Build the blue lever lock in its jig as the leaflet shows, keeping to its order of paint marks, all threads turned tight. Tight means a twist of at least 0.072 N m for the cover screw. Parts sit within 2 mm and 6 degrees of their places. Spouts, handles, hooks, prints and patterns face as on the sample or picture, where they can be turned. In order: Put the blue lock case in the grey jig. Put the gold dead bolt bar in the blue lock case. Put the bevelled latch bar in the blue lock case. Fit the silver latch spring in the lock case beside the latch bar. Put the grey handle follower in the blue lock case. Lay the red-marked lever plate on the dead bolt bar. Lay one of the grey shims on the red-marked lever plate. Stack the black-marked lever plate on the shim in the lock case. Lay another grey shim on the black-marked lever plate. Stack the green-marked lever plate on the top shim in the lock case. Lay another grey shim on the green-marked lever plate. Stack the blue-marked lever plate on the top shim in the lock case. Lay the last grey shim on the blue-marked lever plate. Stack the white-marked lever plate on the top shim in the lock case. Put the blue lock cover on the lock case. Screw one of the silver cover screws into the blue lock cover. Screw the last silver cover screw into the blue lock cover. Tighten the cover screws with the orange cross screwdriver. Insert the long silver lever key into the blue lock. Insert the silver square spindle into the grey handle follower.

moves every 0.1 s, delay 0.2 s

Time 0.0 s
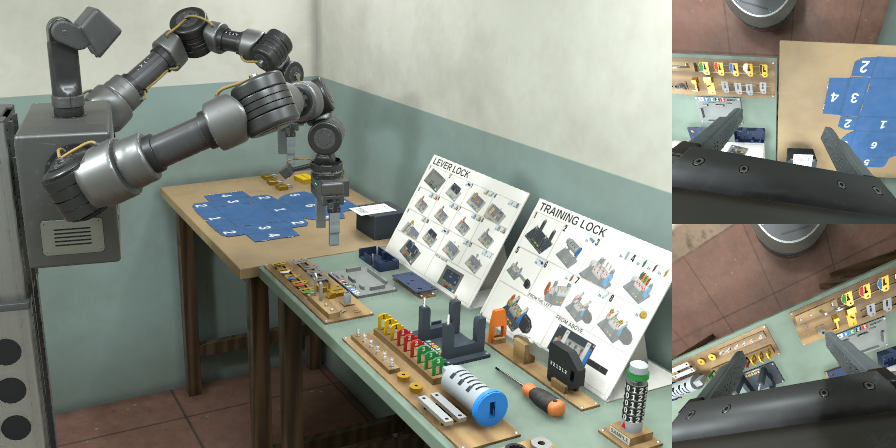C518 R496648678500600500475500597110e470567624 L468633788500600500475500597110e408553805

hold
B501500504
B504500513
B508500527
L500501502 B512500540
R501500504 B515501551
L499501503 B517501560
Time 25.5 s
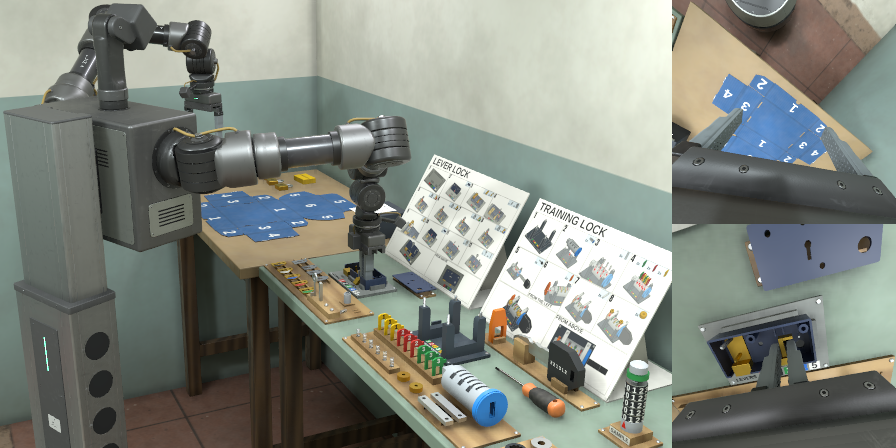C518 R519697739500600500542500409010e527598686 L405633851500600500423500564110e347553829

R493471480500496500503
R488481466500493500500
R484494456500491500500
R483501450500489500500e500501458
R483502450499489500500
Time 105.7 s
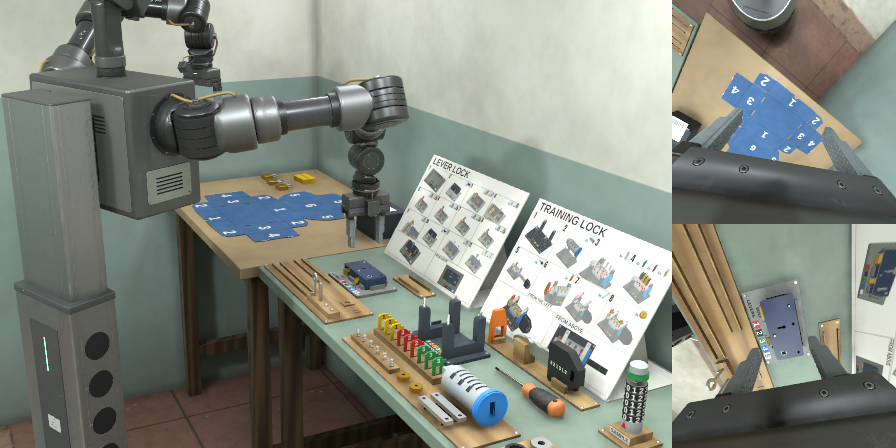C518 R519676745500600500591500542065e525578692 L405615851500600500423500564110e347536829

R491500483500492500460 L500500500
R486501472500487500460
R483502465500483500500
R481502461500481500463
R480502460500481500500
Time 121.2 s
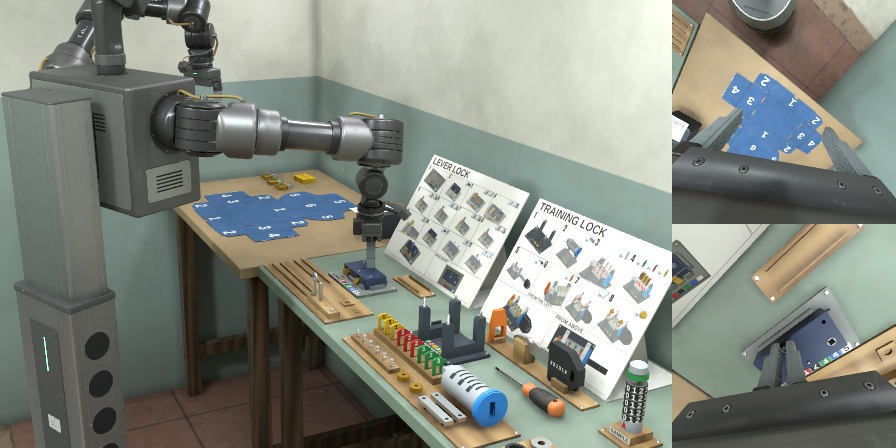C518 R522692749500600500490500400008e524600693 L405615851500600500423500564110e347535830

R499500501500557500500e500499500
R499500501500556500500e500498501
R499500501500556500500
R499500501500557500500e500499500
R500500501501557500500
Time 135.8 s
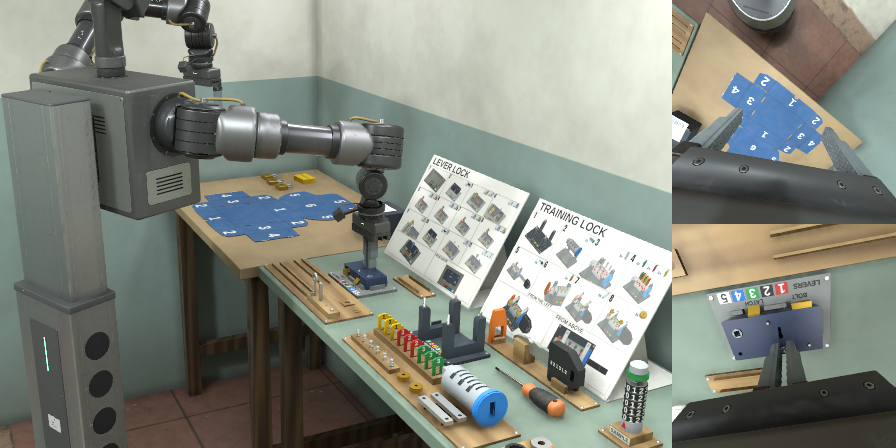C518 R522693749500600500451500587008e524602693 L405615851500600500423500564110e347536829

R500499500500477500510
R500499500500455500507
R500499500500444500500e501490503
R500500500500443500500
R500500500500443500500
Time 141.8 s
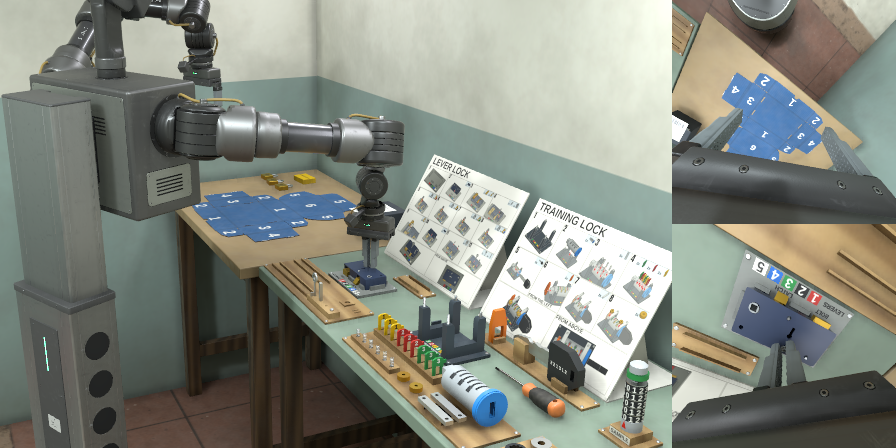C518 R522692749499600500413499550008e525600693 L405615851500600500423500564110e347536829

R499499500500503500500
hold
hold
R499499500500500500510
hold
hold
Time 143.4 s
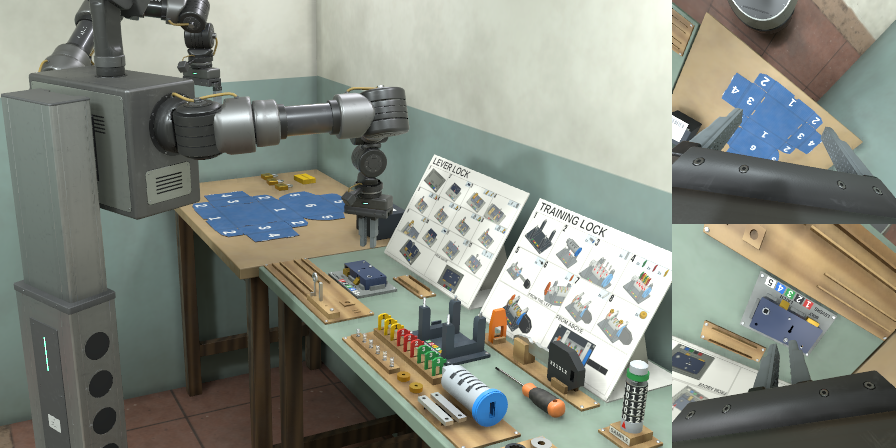C518 R520677745500600501405500532015e526583690 L405615851500600500423500564110e347535829

R492500482500453500500
R492500481500453500500
R492500482500453500500
R492501481499453500500
R492501481499452500500
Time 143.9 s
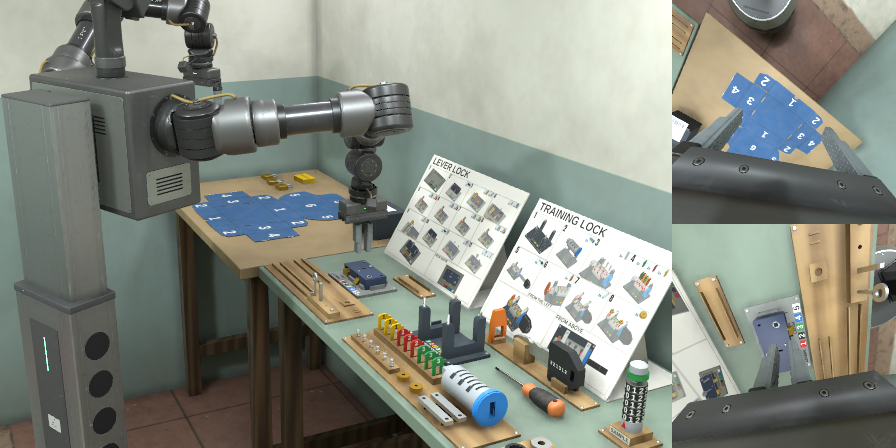C518 R516678735500600501413500451015e527580682 L405615851500600500423500564110e347536829

R492500482500452500500
R492500482500453500500
R492500481500453500500e501495485
R493500481500453500500
R493500481500453500500
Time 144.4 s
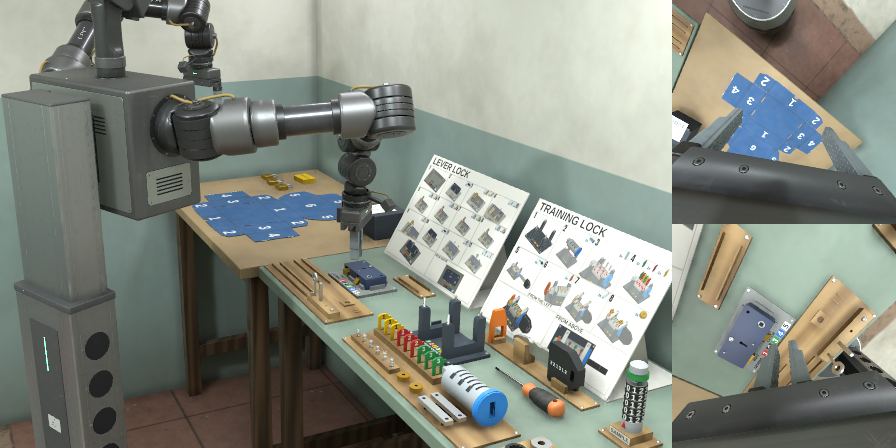C518 R512678725500600500479500402015e528580675 L405615851500600500423500564110e347536829

R492501482500453500500
R492501481500452500500
R492501481500453500500
R493500481500453500500
R493500482500453500500
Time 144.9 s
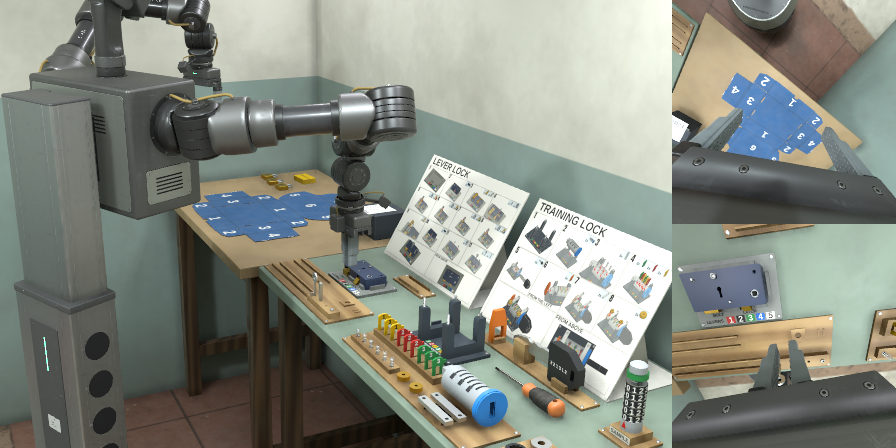C518 R508678716500600500560500420015e528579667 L405615851500600500423500564110e347536829

R492500482500453500500
R492501481500453500500
R492501481500453500500e498499485
R492500481500453500500
R492500482500452500500
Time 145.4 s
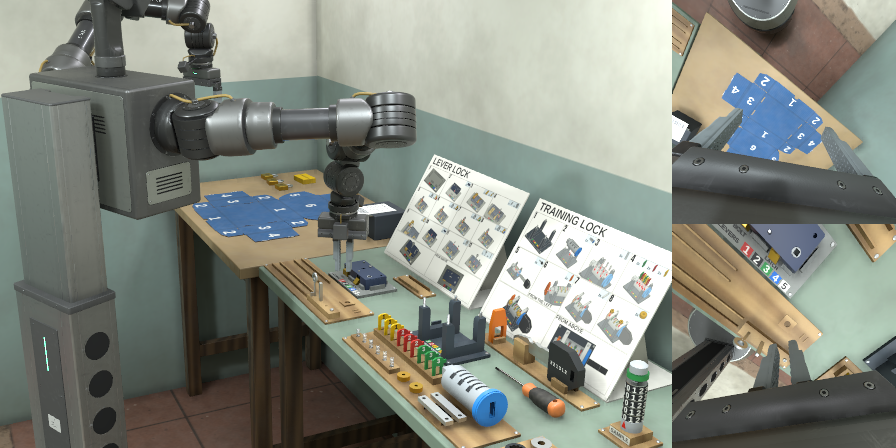C518 R505678706500600500600500491015e528581658 L405615851500600500423500564110e347536829

R492500482500453500500
R493502482500453500500
R493504481500453500500
R493510483500457500500
R494519485500463500500
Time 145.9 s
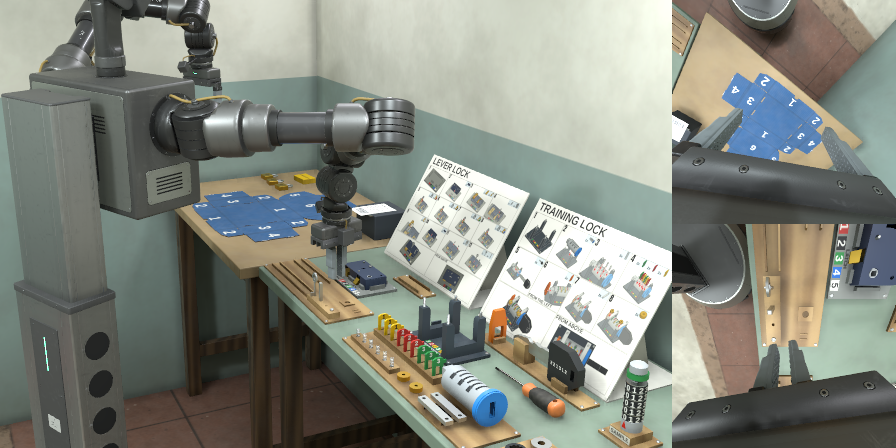C518 R501679696500600500573500569015e526583649 L405615851500600500423500564110e347536829

R495523490499473500500
R498521495499487500500e500516500
R500514499
hold
R500501500
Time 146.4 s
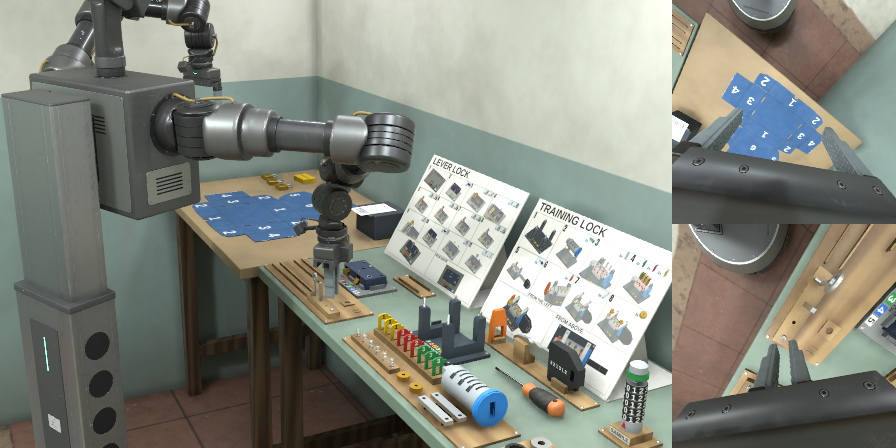C518 R499688691500600499533501594015e526589645 L405615851500600500423500564110e347536829

hold
hold
R500509500
R499517500
R499518500
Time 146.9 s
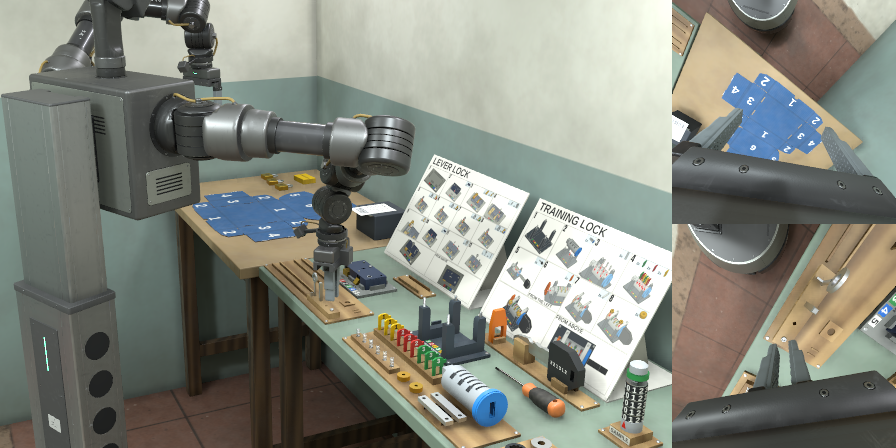C518 R499689691500600500534500594015e525591645 L405615851500600500423500564110e347536829

R500514500501500500500
R500508500
R499504499
hold
R500500500
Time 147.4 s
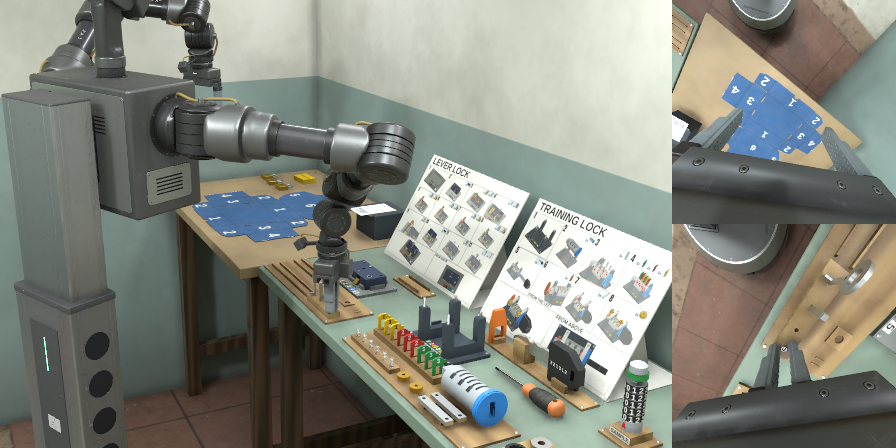C518 R498697691500600500534500594015e526595646 L405615851500600500423500564110e347536829

R500500500500500500485
hold
hold
hold
R500498500
R500489500
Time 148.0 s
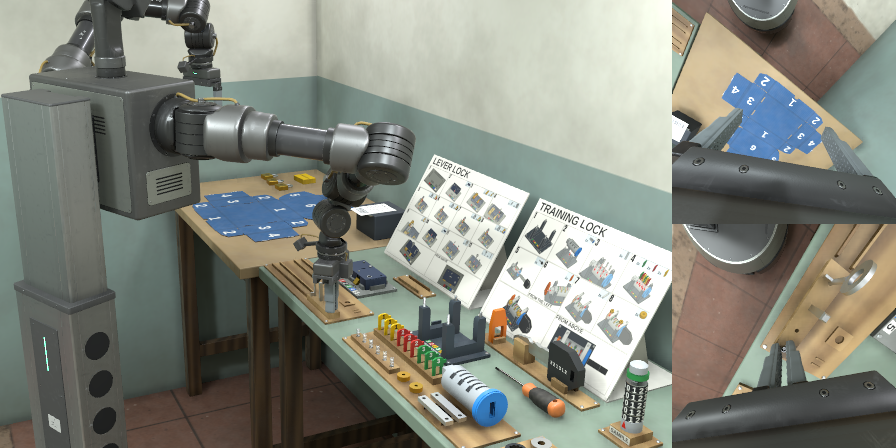C518 R498697691500600500534500594008e526595646 L405615851500600500423500564110e347536829

R502478503
R509474514
R518477527
R526486538
R530495545e507491538
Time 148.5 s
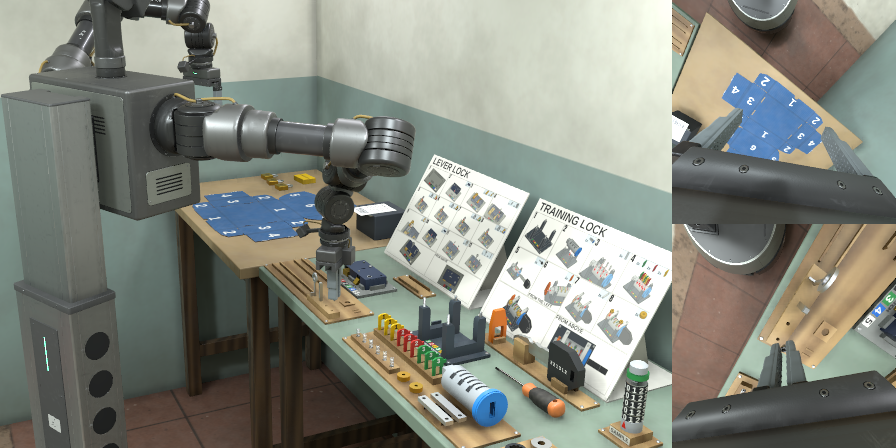C518 R501688694500600501534499594008e526591645 L405615851500600500423500564110e347536829

R531500546e506493540
R532500546
R531499546
R530499544500501499500
R528500540
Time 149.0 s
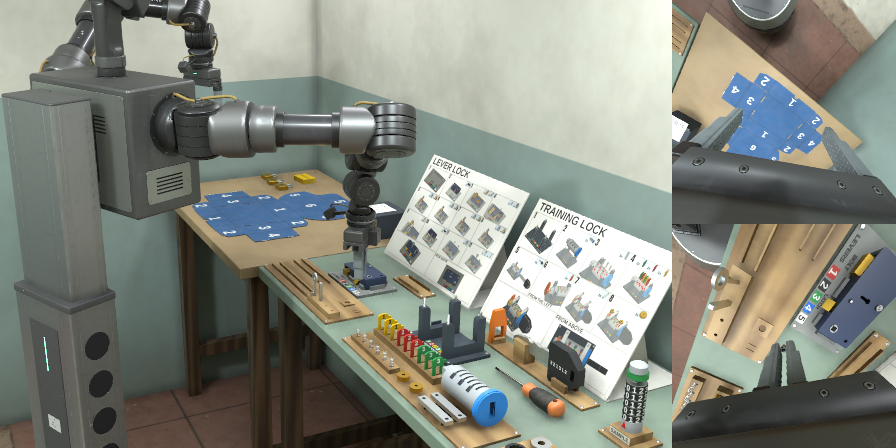C518 R516686717499600500534500594008e528587664 L405615851500600500423500564110e347536829

R524502535
R516506523
R509508512
R504506504
hold
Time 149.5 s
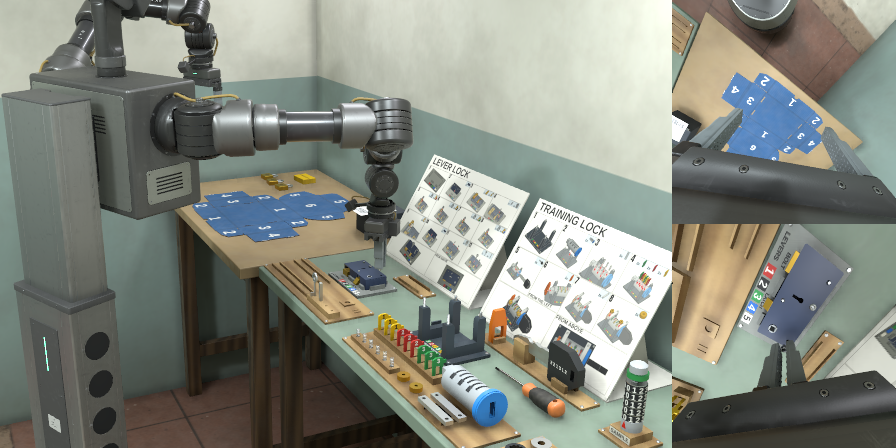C518 R528688734500600500535500594008e528588681 L405615852500600500423500564110e347536829

hold
R499500500
hold
R499501500
R500502500500499500500
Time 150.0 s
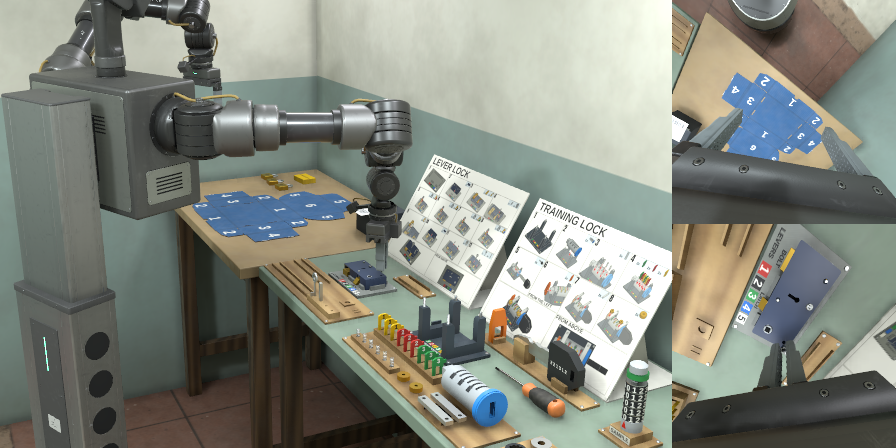C518 R528689735500600500535500594008e528589682 L405615851500600500423500564110e347536829

R500503500
R500504500
R500504500
R500504500
R500504500
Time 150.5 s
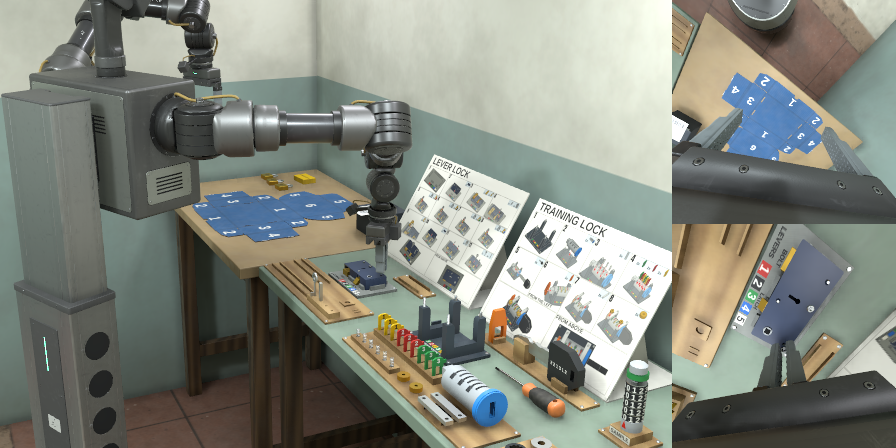C518 R528690735500600500534500594008e528590683 L405615851500600500423500564110e347536829

R500504500
R500503500
R500502500
hold
hold
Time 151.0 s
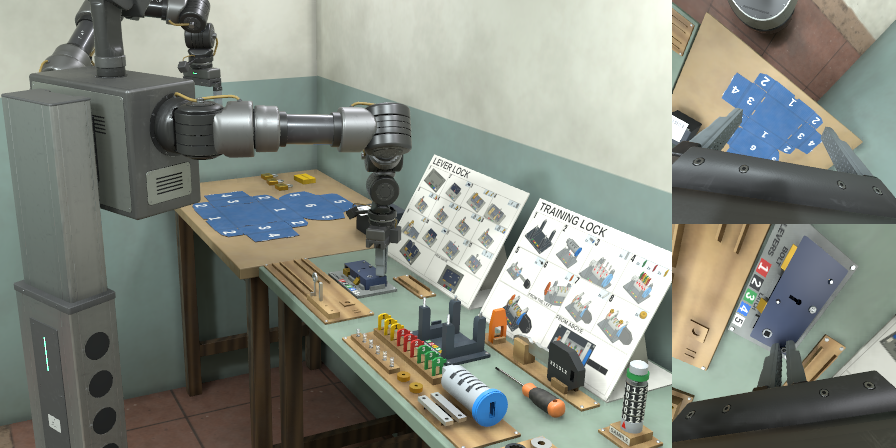C518 R528692735500600500534500594008e527591683 L405615851500600500423500564110e347536829

R500501500500522500500
R500501500500544500500e500505498
R500501500500555500500
R500501500500556500500
R499500500500556500500
